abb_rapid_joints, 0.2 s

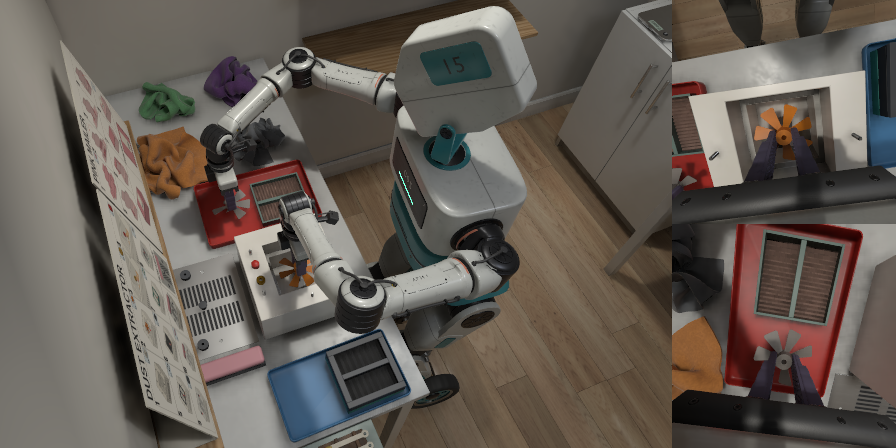R joints 89 42 -95 79 -90 85 -147, 541 -267 64, -1 0 -100, -9 100 0, 27. L joints 103 12 -105 98 -78 76 -92, 405 1 98, 0 0 -100, -10 100 0, 27. Torso joints 336. Base. Camera 541 709 1386, -17 -52 -84, -96 26 3
T_ROB_R: MoveAbsJ [88.6,41.8,-94.7,79.5,-89.9,84.6,-147.5], vmax, fine, tool0;
T_ROB_R: g_MoveTo 26.8;
T_ROB_L: MoveAbsJ [103.2,12.2,-105.4,98.2,-78.4,76.1,-91.7], vmax, fine, tool0;
T_ROB_L: g_MoveTo 26.5;
Set_torso [335.7];
Set_base [0.0,0.0,0.0];

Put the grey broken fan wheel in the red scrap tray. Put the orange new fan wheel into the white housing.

T_ROB_R: MoveAbsJ [86.0,41.5,-95.3,79.0,-91.4,81.7,-147.4], vmax, fine, tool0;
T_ROB_R: g_MoveTo 0.0;
T_ROB_L: MoveAbsJ [102.9,12.3,-105.6,98.4,-78.8,75.8,-91.6], vmax, fine, tool0;
T_ROB_L: g_MoveTo 0.1;
